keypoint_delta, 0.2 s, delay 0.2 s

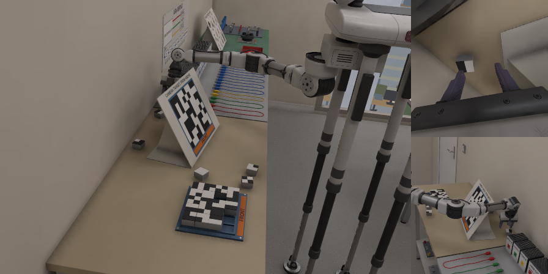R -119 736 1728, -14 94 -33, 93 0 -38, 60. Base. Camera 818, 3 47 88, 100 -7 0

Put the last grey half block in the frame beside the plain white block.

R467505495486494505475494483 B500500500
